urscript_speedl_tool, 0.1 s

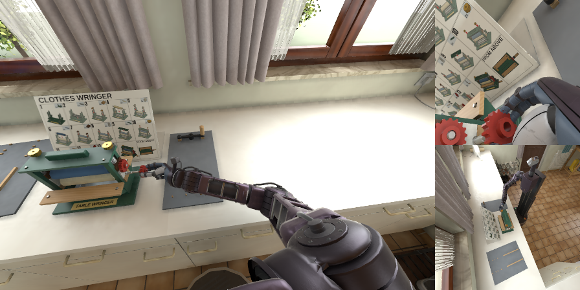R -266 481 329, -99 0 -14, -12 50 86, 33, tips 12 17 104, 20 62 105, 5 62 105, -9 36 47, -18 35 43. Base. Head -28 46. Camera 564, 0 72 69, 100 0 0

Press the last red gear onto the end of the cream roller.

speedl(in_tool([0.006, -0.004, 0.022, 0.06, 0.02, 0.00]), a=5)
rq_move(198)
set_thumb([0.000, 0.000, 0.000])
set_index([0.000, 0.000, 0.000])
set_middle([0.000, 0.000, 0.000])
set_ring([0.000, 0.000, 0.000])
set_little([0.000, 0.000, 0.000])
set_base([0.000, 0.000, 0.00])
set_head([0.00, 0.00])
